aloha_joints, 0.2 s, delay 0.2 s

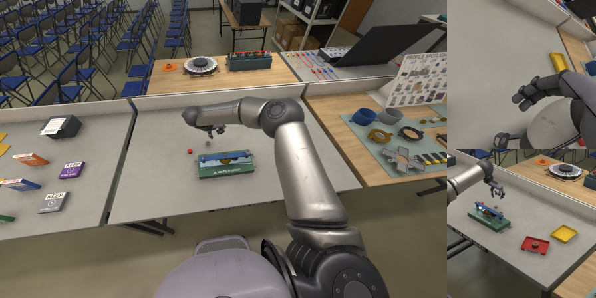R joints 105 7 55 74 82 82 -56, 578 -39 921, 0 0 -100, 54 -84 0, 38, tips 12 14 104, 20 64 105, 6 65 105, -8 34 55. Torso joints 788. Base. Head -8 55. Camera 123 -10 1450, 57 -8 -82, -14 -99 0
[1.831, 0.126, 0.952, 1.300, 1.431, 1.435, -0.979, 0.47, 0.012, 0.014, 0.104, 0.020, 0.064, 0.105, 0.006, 0.065, 0.105, -0.008, 0.034, 0.055, 0.788, 0.000, 0.000, 0.000, -0.138, 0.960]

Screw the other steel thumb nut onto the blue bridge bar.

[1.713, 0.162, 0.881, 1.286, 1.140, 0.836, -1.540, 0.47, 0.012, 0.013, 0.104, 0.020, 0.064, 0.105, 0.006, 0.065, 0.105, -0.008, 0.034, 0.055, 0.788, 0.000, 0.000, 0.000, -0.137, 0.958]
